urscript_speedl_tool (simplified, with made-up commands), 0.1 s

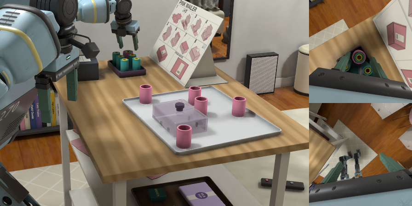R -188 409 960, 0 100 0, -28 0 -96, 110. L -99 606 2083, 14 94 30, 92 -1 -38, 60. Base. Camera 698, 1 38 92, 100 -2 0

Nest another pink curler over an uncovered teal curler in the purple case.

right: speedl(in_tool([0.000, 0.000, 0.000, 0.00, 0.00, 0.00]), a=5)
right: rq_move(0)
left: speedl(in_tool([-0.042, 0.144, -0.107, -0.05, -0.08, 0.23]), a=5)
left: rq_move(115)
set_base([0.000, 0.000, 0.00])
